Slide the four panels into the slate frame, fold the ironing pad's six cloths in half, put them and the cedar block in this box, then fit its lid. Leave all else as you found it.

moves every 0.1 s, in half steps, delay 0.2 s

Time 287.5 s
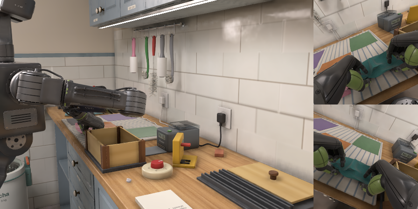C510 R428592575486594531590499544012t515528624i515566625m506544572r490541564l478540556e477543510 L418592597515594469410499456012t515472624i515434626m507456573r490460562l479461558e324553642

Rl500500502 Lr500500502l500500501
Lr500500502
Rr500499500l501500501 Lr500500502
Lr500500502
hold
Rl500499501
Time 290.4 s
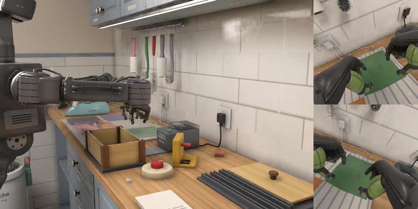C510 R479579601485594531590500544028t515518624i515576625m506544574r490540566l478539560e481532500 L468579623514594469410499456028t515483625i515424625m507456575r490460566l479461560e364545638

L502496500500500498500
L498498500
hold
R498498500
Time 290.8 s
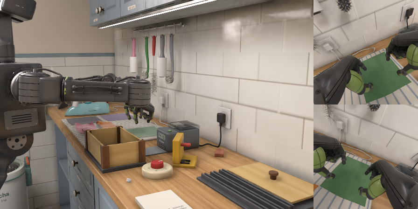C510 R481579602485594532590500544028t515518624i515576625m506544574r490540566l478539560e481532500 L471579624515594469410500456028t515483625i515424625m507456575r490460566l479461560e365545637

L498498498
R500500500 L498500500
R504502499498500498500 L501502504502500502500
R508508499 L505508507504500501500
R514512500496500499500 L508512513504500501500
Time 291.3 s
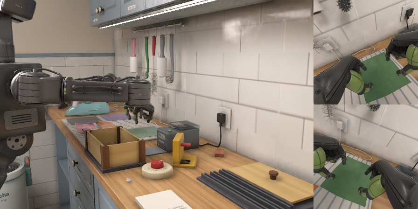C510 R481579602485594531590499544028t515518624i515576625m506544574r490540566l478539560e481532500 L471579625515594469410500456028t515483625i515424625m507456575r490460566l479461560e365545637

R522518500493500497500 L511518517505500503500
R527522502493500495500 L515522520507500503500
R529526502493500495500 L516524524509500503500
R529526502493500497500 L516526524509500505500
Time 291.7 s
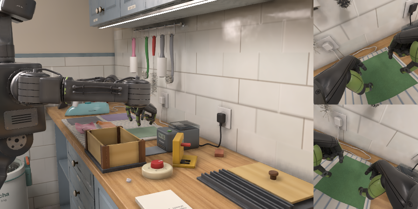C510 R486583603487595528590500544028t515518624i515576625m506544574r490540566l478539560e481533502 L473583628513595472410499456028t515483625i515424625m507456575r490460566l479461560e369545635

R522524500493500497500 L511524518
R512524500 L506522511504500501500
R504520499 L501520506
R500514500 L500516500
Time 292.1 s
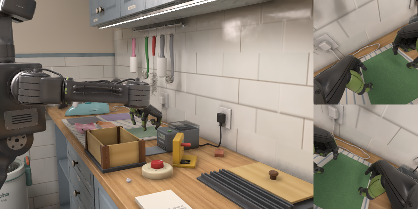C510 R492590603489597523590500544028t515518624i515576625m506544574r490540566l478539560e480535504 L477590634510597477410499456028t515483625i515424625m507456575r490460566l479461560e373546632

R498508498 L498508498
L498502498
hold
hold
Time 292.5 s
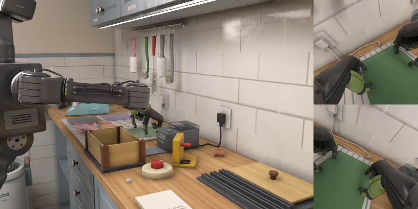C510 R492592603489597523590500544028t515518624i515576625m506544574r490540566l478539560e480537504 L477592634510597477410499456028t515483625i515424625m507456575r490460566l479461560e373547632

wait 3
L496496501
R498498500
hold
L498496498
hold
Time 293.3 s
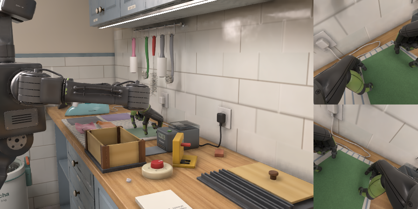C510 R492592603489597523590499544028t515518624i515576625m506544574r490540566l478539560e480537504 L477592634510597478410499456028t515483625i515424625m507456575r490460566l479461560e373547632

R498500498 L498498498
R498502498 L498502498
R498504498 L498506498
R498504498 L498506498
R498506498 L498506498
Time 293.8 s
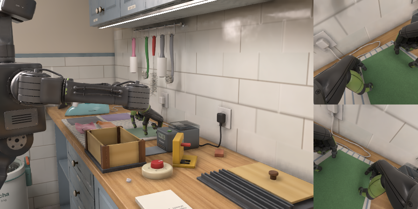C510 R492593603489597523590499544028t515518624i515576625m506544574r490540566l478539560e480537504 L477593634510597477410499456028t515483625i515424625m507456575r490460566l479461560e373548632

R498508498 L498508498
R498508498498500500500
hold
hold
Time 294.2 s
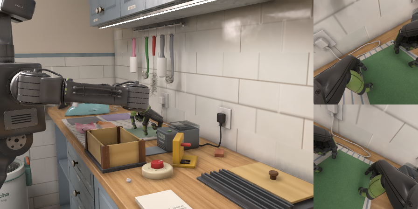C510 R492593603490597523590499544027t515518624i515577625m506544574r490540566l478539560e480537504 L477593634510597477410499456028t515483624i515424625m507456575r490460566l479461560e373548631

Li501500500
Rt499499501i500499501 L498508498500500502500
hold
L498508498
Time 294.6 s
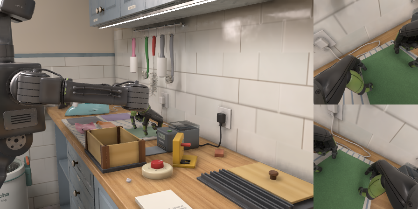C510 R492593603490597523590499544027t515518624i515576625m506544574r490540566l478539560e480537504 L477593634510597477410499456028t515483624i515424625m507456575r490460566l479461560e373548631

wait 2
Rt500502500i500498500 Lt500496500i500503500
R498508498 Lt501489499i501509499m500500497r500500498l500500498
Ri500497499 L498510498t501483497i501516497r500500497l501500497
Rt499503499 Lt501481496i501516497m500500497r500500497
Rt500505499i501494499 Lt500483496i501511497m500500497r500500497l501499497
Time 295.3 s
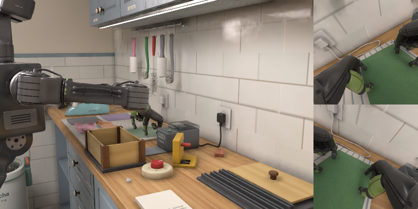C510 R492593603490597523590499544027t515518625i515576626m506544574r490540566l478539560e480537505 L477593634509597477410498456023t515481624i516430625m507456573r490460565l479461558e374548631

Rt500511498i501489498m500500498r500501498l501501498 L500506500t500491498i501504499m500500497r500500497
Rt501517497i502483497m500500497r500500497 Lt499498500i500499501m500500497r500500497l500500498
Rt501516497i502485497m500500497r500500497l501500497 Lt499501501i499496502m500500497r500500497l500500498
Rt500512498i501491498m500500497r500500497l501500497 L498506500t499503502i499495502m500500497l500500498
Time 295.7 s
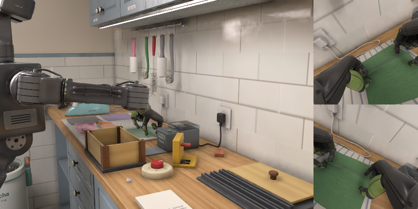C510 R492593603489597523590500544013t516526623i516564624m506544572r490540564l479540558e480537505 L477594634509597477410498456001t517466621i517442622m507456569r490460561l479460555e374548631

R500504498t499504500i499498500m500500497r500500497 Lm500499498r500499499l500499499
R500504498t499499501i499502501m500500497r500500497l500500498 L496508499t499503502i499496502m499500500r499498500l500499500
R500506498t499498501i499503502m500500497r500500497l500500498 Lm500500502r500499502l500500502
Rt499497502i499503502m500500497r500501498 Lm500501503r500500503
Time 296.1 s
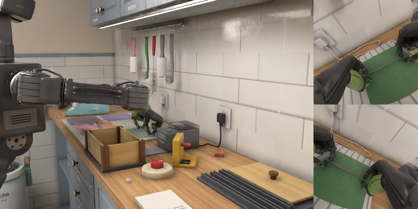C510 R492593603489597523590500544000t517536622i517557622m506544569r490540561l479540555e480537505 L477594634510597477410499456004t517466623i516439623m507456566r490459559l479460553e374548631

R500508498t499496502i499503502l500501499 Lm500500503l500501503
Ri499504501m500500501r500501501l500501500 Lt499504501i499497501r500500502
Rt499493501i499507501m500500502r500500502l500500503 Lt499506501i499495501m500500502r500500502
Rt499490502i499511502m500500504r500500506 Lt499509501i499493501m500501504r500500502l501501503
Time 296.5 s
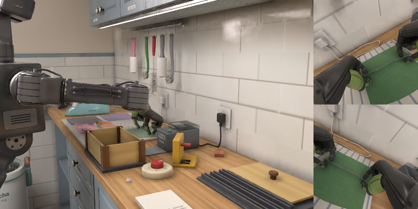C510 R492593603490597523590499544000t517535623i516557624m506544566r490541559l479540553e480537505 L477594634510597477410499456003t516466623i516439624m506456569r490459562l478460556e373548631

R498508498t498490502i499510502 Lt499509501i499492501m500500505r500500502
Rt498489502i499511502m500500502r500500504l500500502 Lt499510502i499491502m500500502r500500502l500500502
Rt498489502i499511502m500500502 Lt498510502i499491502m500499501r500500502
Rt497489501i498510501m500500502l500500502 Lt498510502i499490502
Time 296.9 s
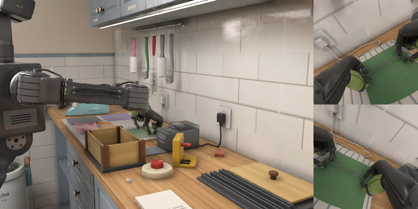C510 R492593603490597523590499544007t516531624i516563624m506544570r490540565l478540557e480537505 L477594634510597477410499456008t516469623i516437624m506457574r490459565l479461559e374548631

Rt497489501i498509501m500500502 Lt498510501r500501501
R498508498i498508501m500500502 L496510501t498510501i499491501
Rt498491501i499507501m500500502 Lt498509501i498491501
Rt500502500i500500501l501499501 Lt499498500i499501500
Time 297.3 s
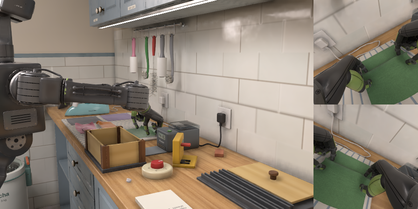C510 R492593603490597523590499544016t515525624i515569625m506544572r490540566l478540559e480537505 L477593634510597477410499456014t516474624i516433625m507456574r490460566l478461559e373548631

Rt500511498i501492498m500500499r500500499l501500499 Lt500489498i501510498m500500498r500499498l501500498
Rt501518496i502485496m500500497r500500497l501500497 L496510501t501482496i502517496m500500497r500500497
Rt501517496i502484496m500500497 Lt501483495i502516495m500500497r500500497l501500497
Rt501511497m500500497r500500497l500500498 Lt500487497i501509497m500500497r500500497
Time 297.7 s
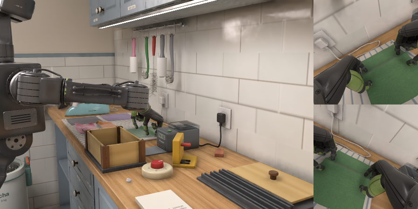C510 R492593603490597523590499544011t515529623i515567625m506544573r490540565l479540558e480537505 L477593634510597477410499456010t516471624i516436624m507456573r490460565l479461558e374548631

Ri500495499m500500497r500500497l500500498 Lt499495499i500502500m500500497r500500497l500500498
Rt500503500i500497500m500500497l500500498 Lt499499500i499498501m500500497r500500497l500500498
Rt500500501i500500501m500500497r500500497l500501498 Lt499500501m500500497r500500497l500499498
Rt500499501i500501501m500500497l500501498 Lt499501501i499497501m500500497l500499498
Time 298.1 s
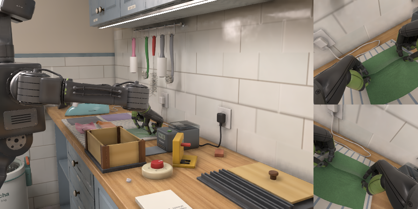C510 R492593603490597523590499544000t516539621i516557623m507544569r491540561l479540555e480537505 L477594634509597477410499456000t516463622i517445623m507456569r491460561l479461555e373548631

Rt499499501i499502501 Lt499503501i499496502r499499499
Rt499498501r499501500 Lt499503501m499500500r499499500l500500501
Rt499495502i499506502m500500505r500500504l500499504 Lt499504502i499494502m500501506r500500506l500501504
Rt499499501i499502501m499500509r500500507l500498507 Lt499501501i500497501m500500508r500500507l500501506
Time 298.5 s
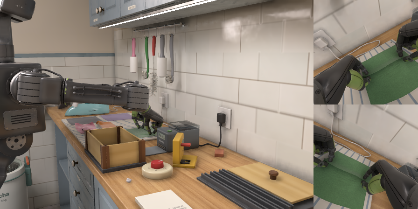C510 R492593603490597523590499544000t516538623i516557624m507544566r490541559l479541553e480537505 L477594634510597477410499456000t516464623i516443624m506456566r490459559l479460554e374548631

R498508498t500506499i501496499m500500505r500500504l500499504 Lt500494499i501504499m500500504r500500503l500500503
Rt501512496i502489496m500500498r500501498l500501498 Lt501488496i502511496m500499498r500500497l500499498
Rm500500497r500500497l501501497 L498510498t501487496i502512496m500500497r500500497l501499497
Rt501512496i502489496m500500497r500500497l501501498 Lt500488496m500500497r500500497
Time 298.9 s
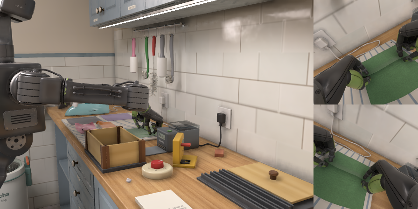C510 R492593603490597523590499544000t516539623i516557624m507544571r490541563l478539557e480537505 L477594634510597477410499456000t517462623i517444624m506456571r490460563l478460557e374548631

Ri502488496m500500497r500500497l501501498 Lm500500497r500500497l501499498
Rm500500497 Lt500487496i501511496m500500497
Rm500500497r500501497l500500498 Lm500500497r500499497l500500498
Rt500513495m500500497l500500498 Lm500500497r500499497l500500498
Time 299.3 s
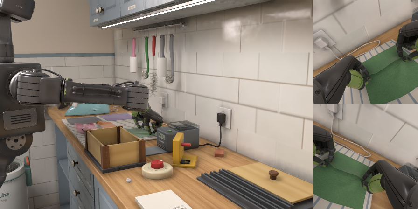C510 R492593603490597523590499544000t516540623i517556624m507544567r490541559l479541554e480537505 L477594634510597477410499456000t516462623i516445624m507456567r490460559l479459554e374548631

R498508498m500500497r499501498l500500498 L496510501t501486495i502512496m500500497l500500498
Rm500501498r499501498l500501498 Lm500499498r500499498l500499498
hold
Rm500501499r500501499 Li502513495m500499499r499499499
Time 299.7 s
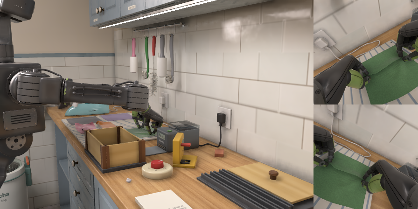C510 R492593603490597523590499544000t516540623i517556624m507545563r490542556l478542551e480537505 L477594634510597477410499456000t516462623i516445624m507455563r490458556l478458551e374548631

R498504498 L496506501r499499499
R498500498 L496502501
R498492498i501488495 L496492499t501485495r500499500
R495480497498498500500 L494482499500498500500
R493470495 L493470497
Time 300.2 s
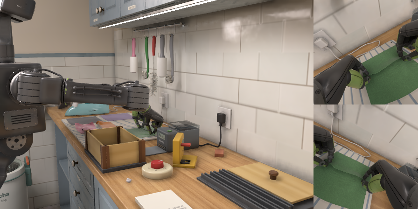C510 R492592603490597523590499544000t516542622i516557624m507545563r490543556l478542551e480537505 L477593634509597477410499456000t516460623i516445624m507455563r490457556l478458551e373548631

R493458495t500505498i501492497 L493458497
R493456495t500501500i501497499 L491456495
R491458495 L489458494
R489462494m500500501 L489460494t501486495
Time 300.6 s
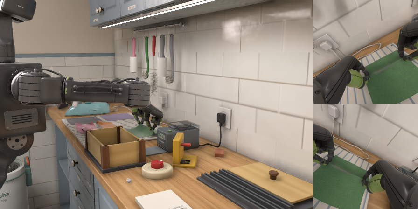C510 R491585602490597522590500544000t516542622i516556624m507545563r490543556l478542551e481533503 L476586634510597478410499456000t516459623i516445624m507455563r490457556l478458551e372545633

R487460492 L487460494
R485462492i500496499r500500501l500500501 L484462490
R482462491 L482462489i503514494
R478470487 L476470488
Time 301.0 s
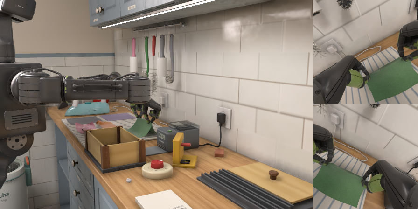C510 R489576601490597522590500545000t516541623i516556624m507545563r490543556l478542551e481529502 L473577632510597478410499456000t516459623i516445625m507455563r490457556l478458551e370542635

R471478484t500503499 L471478484
R467486483 L467486481e476494514
R464492479 L465490481e474494514
R464498479 L465498481
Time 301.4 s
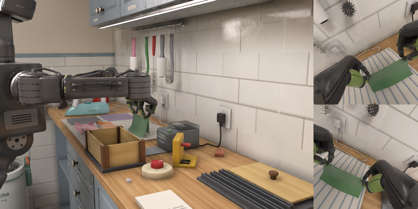C510 R482572597490597522590500545000t516541623i516556624m507545563r490543557l478542552e482527500 L467573629510597478410499456000t517459623i518445625m507455563r490457556l478458551e366540638

R467504481 L466506479
R467514481 L467512481
R467516483 L467516483
R467518483 L467518481
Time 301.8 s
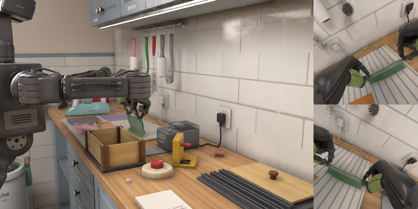C510 R476574594490597522590500544000t516541623i516556624m507545563r490543557l478542552e482527498 L461574625510597478410499456000t517459623i518445625m507455563r490457556l478458551e359541640

R467518483 L467518483
R467518483 L467518483
R467520483 L469520483
R471522484 L469522485
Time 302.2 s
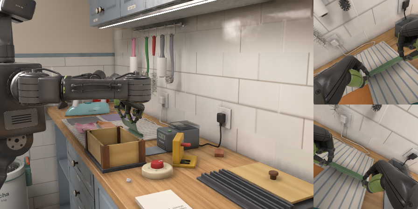C510 R468579590489597522590500545000t516541623i516556624m507545563r490543557l478542552e482529497 L453579621510597478410499456000t517459623i518445625m507455563r490457556l478458551e353544642

R471522486 L471522484
R469524485 L471522484
R471524484 L471524484
R471524486 L471526486
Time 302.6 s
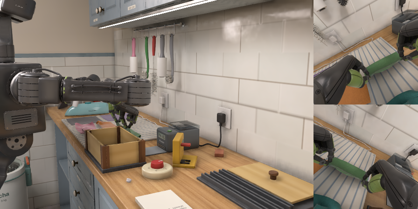C510 R463583587489597522590500545000t516541623i516556624m507545563r490543557l478542552e482533498 L448583618510597477410499456000t517459623i518445625m507455563r490457556l478458551e348547643

R471526486 L471528484
R476526488 L476526488e480508501
R482522491 L482522489e486506500
R487518492 L487516492e490506500
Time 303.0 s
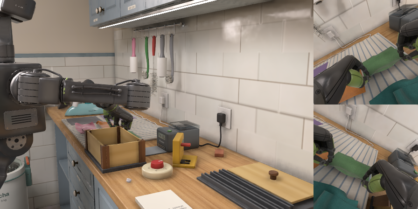C510 R457589585489597522590500545000t516541623i516556624m507545563r490543557l478542552e481536498 L442590616510597477410499456000t517459623i518445625m507455563r490457556l478458551e343550643

R491514493 L491514495
L495506497
R498502498
L498500498
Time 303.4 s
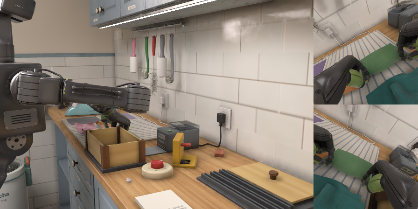C510 R456592584489597522590500545000t516541623i516555624m507545563r490543557l478542552e481538499 L440593615510597478410499456000t517459623i518445625m507455563r490457556l478458551e341551643

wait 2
Rt500502499i500499499m500499501r500500501 Lt500490496i501512496m500501501r500500501l500500501
Rt499495501i499504501m500500502r500498503l501498503 Lt499500499i499502499m500501505r500500503l501502504
Rt499489501i499509501m500500506r500498507l501498506 Lt498510500i497492500m500501507r500502507l501502506
Rt500488501i499510501m499499509r500499504l501498506 Lt499513501i498489501m499501509r500502508l501502506
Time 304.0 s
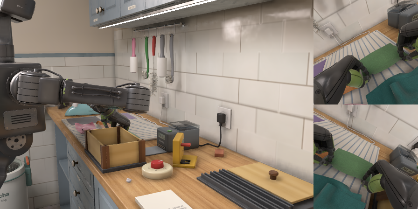C510 R456593584489597522589500545000t516540623i516556624m507544564r490542557l478542552e481538499 L440593615510597477410499456000t517459623i518445625m507455563r490457557l478458552e341551643

Rt500492501i499507501r500500502l500499504 Lt499512501i498489501l500501504
Ri499505501m500499504r500500502 Lt499506501i499495501r500501503l500501502
Ri499504501m500500502l500500501 Lt500502500m500500502l500500501
Rr500500502 Li500498500m500500501
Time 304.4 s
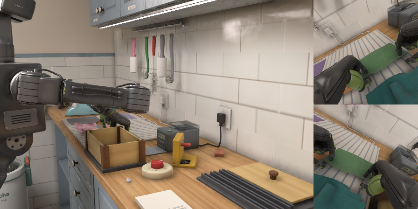C510 R456593584489597522589500545011t515528624i515565625m506543573r490541563l479539559e481538499 L440593615510597477410499456011t515472624i515435625m506457573r490459565l479461558e341551643

Rr500500502
hold
Li499500500
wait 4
L500500498
hold
hold
R498498498 L500498498i501500500
R498492498 L500492498
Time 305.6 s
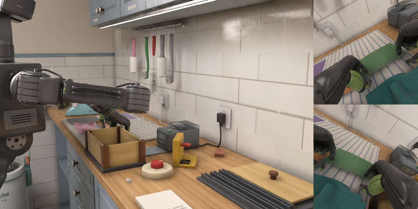C510 R456593584489597522590500545013t515527625i515566626m506543574r490540566l479539559e481538499 L440593615510597477410499456013t515473624i515434625m506457574r490460566l479461559e341551643

R500484498 L500486498
R500474498i500500499 L500478498
R495468497t500501500i500498500 L497472496i499500500
R487468494i500498500 L493468493t500495499i500505499m500500499
